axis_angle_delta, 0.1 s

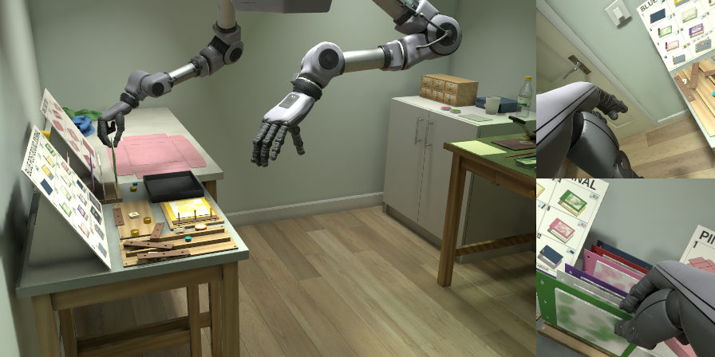R 360 -402 147, 12 24 -96, 97 -25 6, 0, tips 15 41 124, 21 55 125, 5 54 125, -12 42 57, -28 40 52. L 217 314 266, 0 0 -100, -100 0 0, 96, tips 15 12 123, 26 -105 124, 5 -106 125, -16 -106 122, -40 -102 103. Base. Camera 852 1195 595, -53 -78 -33, -82 57 0

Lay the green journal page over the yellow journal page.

right position: -0.3 0.0 4.5; rotation: 0.91 0.40 0.12 0.1; thumb: 0.3 2.4 -1.1; index: -0.1 -1.3 -0.6; middle: 0.0 -1.1 -0.6; ring: 0.0 0.0 0.0; little: 0.0 0.0 0.0
left rotation: 0.97 -0.23 -0.07 0.1
base: 0.0 0.0 0.0
